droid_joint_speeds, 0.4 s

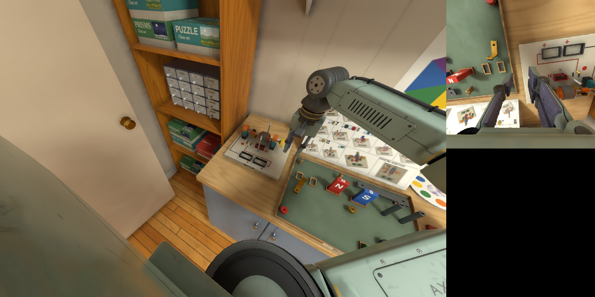R joints 54 109 -80 106 110 -93 62, 692 17 157, 1 1 -100, 14 99 1, 29. Torso joints 609. Base. Camera 225 42 559, 59 36 -72, 52 -85 0

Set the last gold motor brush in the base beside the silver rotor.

[0.59, -0.15, -0.04, 0.50, -0.13, 0.15, -0.01, 0.76, 0.001, 0.000, 0.000, 0.000]
